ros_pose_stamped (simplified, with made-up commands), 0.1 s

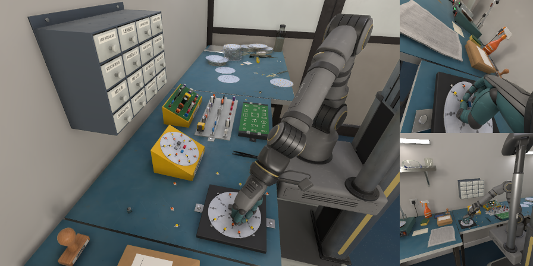R 286 379 14, 0 0 -100, 67 74 0, 0, tips 15 29 91, 16 44 92, 5 36 59. Base. Camera 325 704 488, 18 -80 -58, -97 -22 1
pose: {position: {x: 0.2859, y: 0.3789, z: 0.0144}, orientation: {x: 0.360, y: 0.933, z: -0.002, w: 0.001}}
gripper: {position: 0.0000}
thumb: {thumb_x: 0.0148, thumb_y: 0.0291, thumb_z: 0.0908}
index: {index_x: 0.0161, index_y: 0.0442, index_z: 0.0923}
middle: {middle_x: 0.0052, middle_y: 0.0362, middle_z: 0.0591}
base: {forward: 0.0000, left: 0.0000, turn_left: 0.000}

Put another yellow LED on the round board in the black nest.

pose: {position: {x: 0.2861, y: 0.3790, z: 0.0145}, orientation: {x: 0.360, y: 0.933, z: -0.002, w: 0.001}}
gripper: {position: 0.0019}
thumb: {thumb_x: 0.0148, thumb_y: 0.0261, thumb_z: 0.0908}
index: {index_x: 0.0161, index_y: 0.0472, index_z: 0.0923}
middle: {middle_x: 0.0052, middle_y: 0.0362, middle_z: 0.0590}
